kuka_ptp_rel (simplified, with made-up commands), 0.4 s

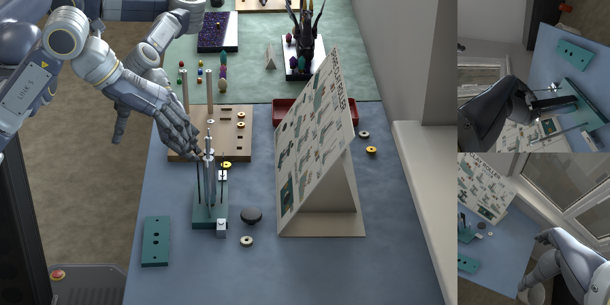R joints 93 94 -40 90 95 -103 1, 361 -471 386, 0 0 -100, 100 0 0, 96, tips 15 -12 123, 21 106 124, 4 106 125, -13 107 122, -28 104 102. L joints 0 80 -91 103 33 -60 9, 412 -181 155, 66 -4 -75, 4 100 -2, 7, tips 16 -31 124, 16 -61 126, 7 -45 62, -10 -43 56, -22 -42 51. Torso joints 544. Base. Camera 531 -1569 1100, -3 83 -56, 100 1 -3

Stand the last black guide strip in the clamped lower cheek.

L: PTP_REL {A1 2.60, A2 0.40, A3 -0.58, A4 0.43, A5 2.88, A6 5.16, A7 -5.11}
L: GRIP(0.0)
